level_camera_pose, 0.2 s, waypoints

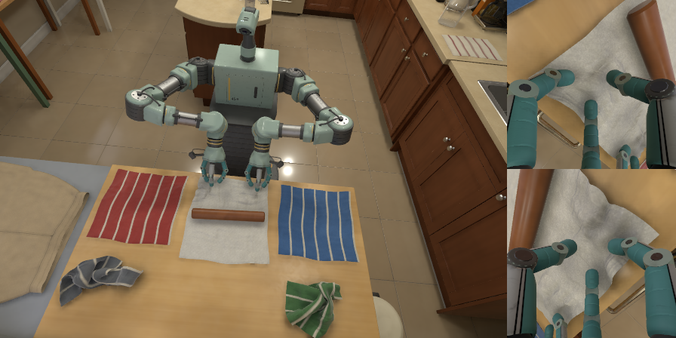R -100 951 604, -4 82 -57, 6 57 82, 42, tips 0 -28 146, 25 16 147, -25 15 147. L 85 952 590, -4 82 -57, -6 -57 -82, 42, tips 0 28 147, 26 -16 147, -24 -15 147. Base. Camera 1848, 6 82 58, 100 -7 0
R475738401496582443506557582042t500500500i500500500m500500500 L521738398496582443494443418042t500500500i500500500m500500500 B500500500

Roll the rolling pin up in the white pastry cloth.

R474738395496582443506557582040i499499500m500499500 L521738391496582443494443418040i498502500
